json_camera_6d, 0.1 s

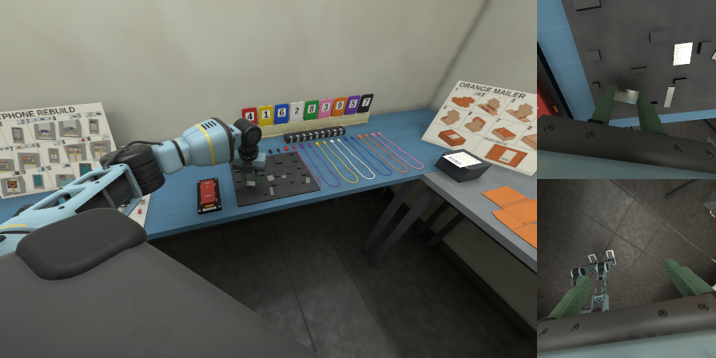R 459 205 131, 0 73 68, 88 32 -35, 110. L -67 9 740, 0 73 69, 100 7 -7, 34. Base. Head 29 43. Camera 1380, 0 -73 -68
{"right": {"position": [0.459, 0.205, 0.131], "rotation": [0.478, -0.601, 0.641, 0.878, 0.324, -0.351], "gripper": 0.110}, "left": {"position": [-0.067, 0.009, 0.740], "rotation": [0.095, -0.682, 0.725, 0.995, 0.067, -0.067], "gripper": 0.034}, "base": [0.000, 0.000, 0.000], "head": [0.499, 0.751]}

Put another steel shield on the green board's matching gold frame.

{"right": {"position": [0.458, 0.205, 0.131], "rotation": [0.478, -0.601, 0.641, 0.878, 0.323, -0.352], "gripper": 0.110}, "left": {"position": [-0.117, 0.012, 0.730], "rotation": [0.156, -0.677, 0.719, 0.988, 0.109, -0.112], "gripper": 0.030}, "base": [0.000, 0.000, 0.000], "head": [0.499, 0.751]}
